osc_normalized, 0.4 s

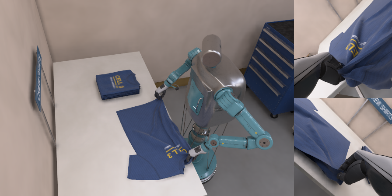R 292 -254 856, 1 0 -100, 100 2 1, 0, tips 15 38 124, 21 53 126, 3 52 124. L 244 324 825, 1 0 -100, -100 0 -1, 0, tips 5 -46 121, 21 -47 124, 6 -67 131. Base. Camera 824 1092 2258, -21 -68 -70, -96 26 4

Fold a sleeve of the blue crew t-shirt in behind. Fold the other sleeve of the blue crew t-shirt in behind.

[-0.079, -0.001, -0.018, -0.007, 0.001, 0.000, 1.00, 0.000, 0.000, 0.000, 0.000, 0.000, 0.000, 0.000, 0.000, 0.000, -0.086, -0.002, 0.002, 0.000, 0.000, 0.000, 1.00, 0.000, 0.000, 0.000, 0.000, 0.000, 0.000, 0.000, 0.000, 0.000, 0.000, 0.000, 0.000]
